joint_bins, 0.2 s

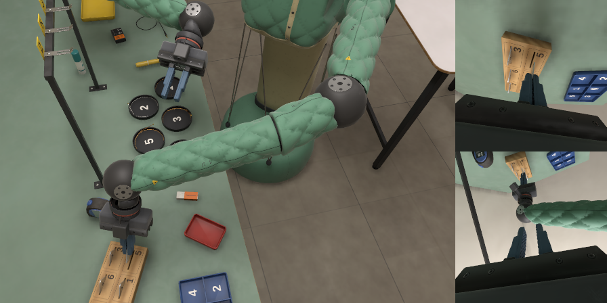R joints 96 42 -90 130 -156 76 -98, 759 -39 1171, 93 21 -31, -24 97 -5, 20. L joints 94 12 -104 60 75 -71 72, 1067 13 942, 40 14 -91, -33 95 0, 1. Torso joints 644. Camera 1231 341 1853, -49 -23 -84, -48 88 4

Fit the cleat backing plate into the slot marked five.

128 128 128 128 128 128 128 46 127 128 128 127 128 129 128 1 128
